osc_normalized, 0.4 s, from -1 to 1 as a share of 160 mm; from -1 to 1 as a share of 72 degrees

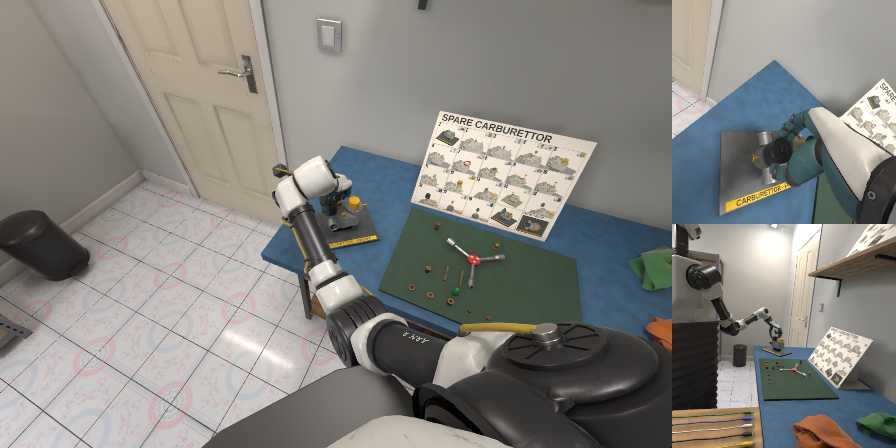R 580 -267 124, 3 -3 -100, 70 -72 4, 42, tips 14 18 124, 23 75 126, 7 75 125, -10 40 65, -22 39 59. Base. Head -26 49. Camera 68 -36 694, 58 -28 -76, -43 -90 0

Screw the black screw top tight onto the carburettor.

[0.001, 0.002, 0.000, -0.005, -0.002, 0.614, 0.13, 0.000, 0.000, 0.000, 0.000, 0.000, 0.000, 0.000, 0.000, 0.000, 0.000, 0.000, 0.006, 0.000, 0.000, 0.000, 0.000, 0.000, 0.000, 0.000, 0.000]
